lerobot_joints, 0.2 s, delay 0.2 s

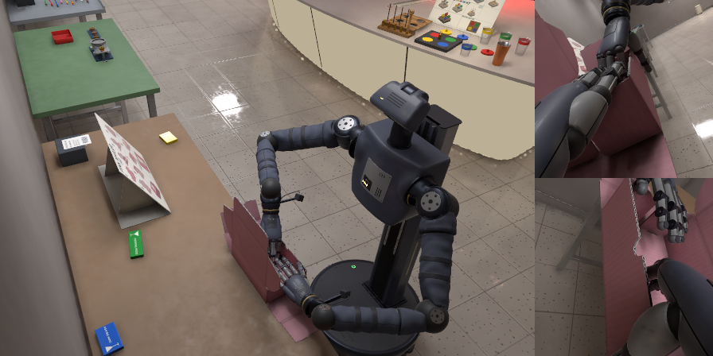R joints 62 44 -72 114 70 -59 2, 469 -68 816, 0 -1 -100, 43 90 -1, 96, tips 16 -10 123, 21 106 124, 4 109 123, -13 109 121, -28 106 101. L joints 41 43 -48 87 123 -64 -66, 491 104 810, -14 -54 -83, -13 84 -53, 29, tips 55 -104 74, 26 -143 97, 4 -153 102, -18 -145 98, -40 -124 82. Torso joints 598. Base. Camera 1040 853 2045, -38 -67 -64, -88 48 3
{"right_j1.pos": 62.3, "right_j2.pos": 43.9, "right_j3.pos": -72.3, "right_j4.pos": 113.9, "right_j5.pos": 69.6, "right_j6.pos": -59.4, "right_j7.pos": 1.6, "right_grip.pos": 100, "right_thumb_x.pos": 15.5, "right_thumb_y.pos": -10.2, "right_thumb_z.pos": 123.0, "right_index_x.pos": 21.0, "right_index_y.pos": 106.1, "right_index_z.pos": 124.1, "right_middle_x.pos": 4.2, "right_middle_y.pos": 108.9, "right_middle_z.pos": 123.3, "right_ring_x.pos": -12.6, "right_ring_y.pos": 109.1, "right_ring_z.pos": 120.8, "right_little_x.pos": -28.1, "right_little_y.pos": 106.3, "right_little_z.pos": 100.7, "left_j1.pos": 40.9, "left_j2.pos": 43.5, "left_j3.pos": -48.3, "left_j4.pos": 87.3, "left_j5.pos": 123.2, "left_j6.pos": -63.6, "left_j7.pos": -66.5, "left_grip.pos": 30, "left_thumb_x.pos": 55.3, "left_thumb_y.pos": -104.1, "left_thumb_z.pos": 74.4, "left_index_x.pos": 26.3, "left_index_y.pos": -143.3, "left_index_z.pos": 97.1, "left_middle_x.pos": 4.4, "left_middle_y.pos": -153.0, "left_middle_z.pos": 102.3, "left_ring_x.pos": -17.6, "left_ring_y.pos": -144.8, "left_ring_z.pos": 97.5, "left_little_x.pos": -40.3, "left_little_y.pos": -124.5, "left_little_z.pos": 81.5, "t1.pos": 597.7, "forward.pos": 0.0, "left.pos": 0.0, "turn_left.pos": 0.0}

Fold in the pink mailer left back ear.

{"right_j1.pos": 61.6, "right_j2.pos": 43.2, "right_j3.pos": -71.6, "right_j4.pos": 113.0, "right_j5.pos": 70.2, "right_j6.pos": -61.1, "right_j7.pos": 0.5, "right_grip.pos": 100, "right_thumb_x.pos": 15.2, "right_thumb_y.pos": -10.4, "right_thumb_z.pos": 123.2, "right_index_x.pos": 21.1, "right_index_y.pos": 107.7, "right_index_z.pos": 123.4, "right_middle_x.pos": 5.2, "right_middle_y.pos": 104.9, "right_middle_z.pos": 125.3, "right_ring_x.pos": -12.6, "right_ring_y.pos": 108.4, "right_ring_z.pos": 120.7, "right_little_x.pos": -28.0, "right_little_y.pos": 106.4, "right_little_z.pos": 100.6, "left_j1.pos": 40.6, "left_j2.pos": 43.2, "left_j3.pos": -48.6, "left_j4.pos": 86.8, "left_j5.pos": 122.8, "left_j6.pos": -63.6, "left_j7.pos": -67.0, "left_grip.pos": 32, "left_thumb_x.pos": 55.2, "left_thumb_y.pos": -101.9, "left_thumb_z.pos": 76.7, "left_index_x.pos": 26.3, "left_index_y.pos": -143.3, "left_index_z.pos": 97.1, "left_middle_x.pos": 4.5, "left_middle_y.pos": -153.2, "left_middle_z.pos": 102.1, "left_ring_x.pos": -17.2, "left_ring_y.pos": -144.4, "left_ring_z.pos": 97.4, "left_little_x.pos": -40.5, "left_little_y.pos": -124.0, "left_little_z.pos": 83.7, "t1.pos": 597.4, "forward.pos": 0.0, "left.pos": 0.0, "turn_left.pos": 0.0}
